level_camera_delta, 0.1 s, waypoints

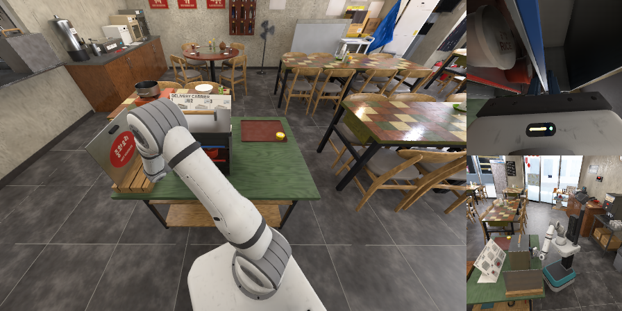R -171 502 569, 68 0 73, 0 -100 0, 14. Base. Head -25 45. Camera 713, 0 71 71, 100 0 0

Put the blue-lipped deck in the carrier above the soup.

R500500499502500500516 B499500500 E501500
